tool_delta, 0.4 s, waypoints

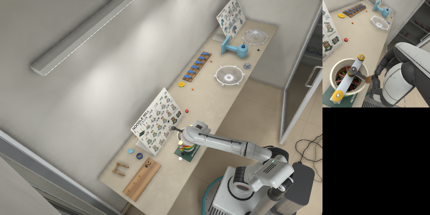R 17 1298 706, -11 99 5, 57 2 82, 2, tips 22 49 153, 26 80 156, 9 64 90, -15 61 80, -31 59 73. Base. Camera 1527, -13 80 59, 99 16 0

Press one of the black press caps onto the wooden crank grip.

R503499489500498500498t504517493i503485492m500500500r500500500l500500500 B500500500
